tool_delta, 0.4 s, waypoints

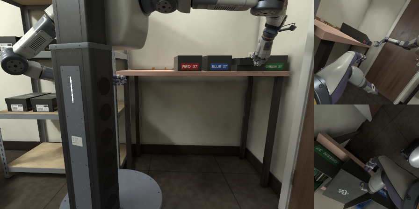R 572 -47 1061, -2 30 95, 1 95 -30, 43, tips 15 18 124, 24 76 125, 6 76 125, -10 40 67, -21 39 60. L -226 90 985, 74 23 -63, -67 34 -66, 96, tips 15 12 123, 21 -106 124, 4 -106 125, -13 -107 122, -28 -104 102. Base. Camera 854, 0 21 98, 100 0 0

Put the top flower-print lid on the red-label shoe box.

R502509529500500500501t500500500i500500500m500500500r500500500l500500500 L500500500 B500500500
